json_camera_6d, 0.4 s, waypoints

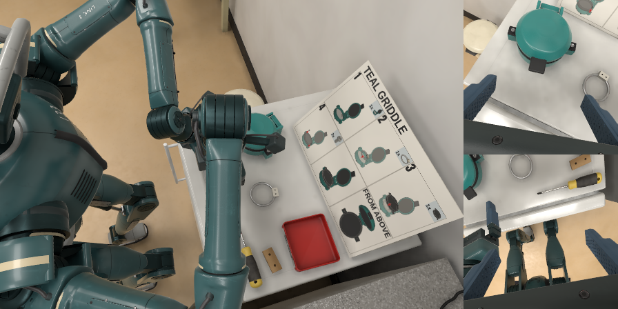R -19 40 635, -4 43 90, 25 88 -41, 110. L -38 -43 847, 46 10 88, 51 78 -36, 110. Base. Camera 1743, 4 -43 -90
{"right": {"position": [-0.019, 0.040, 0.635], "rotation": [0.966, -0.212, 0.148, 0.255, 0.875, -0.411], "gripper": 0.110}, "left": {"position": [-0.038, -0.043, 0.847], "rotation": [0.725, -0.619, -0.303, 0.515, 0.779, -0.359], "gripper": 0.110}, "base": [0.000, 0.000, 0.000]}

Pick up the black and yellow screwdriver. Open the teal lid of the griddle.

{"right": {"position": [-0.019, 0.040, 0.634], "rotation": [0.966, -0.212, 0.147, 0.255, 0.876, -0.411], "gripper": 0.110}, "left": {"position": [-0.038, -0.043, 0.847], "rotation": [0.723, -0.623, -0.299, 0.520, 0.776, -0.358], "gripper": 0.110}, "base": [0.013, 0.013, -0.025]}
